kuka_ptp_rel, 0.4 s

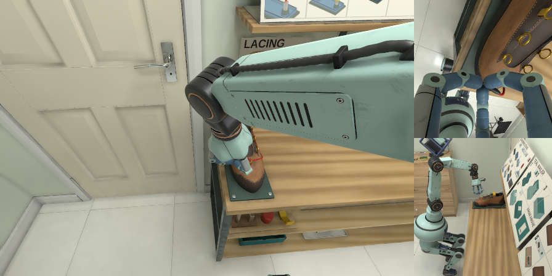R joints -30 -8 111 -26 66 133, 377 107 916, 17 -25 -96, -5 -97 24, 4, tips 0 -10 132, 9 5 132, -9 5 132. Torso joints 60. Base. Head -5 46. Camera 92 204 1305, 70 -6 -72, -8 -100 0

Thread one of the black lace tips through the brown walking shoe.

PTP_REL {A1 -3.95, A2 -8.04, A3 3.76, A4 -5.98, A5 0.99, A6 -19.22}
GRIP(0.0)
SET_middle({middle_x -0.8, middle_y 1.2, middle_z 0.7})
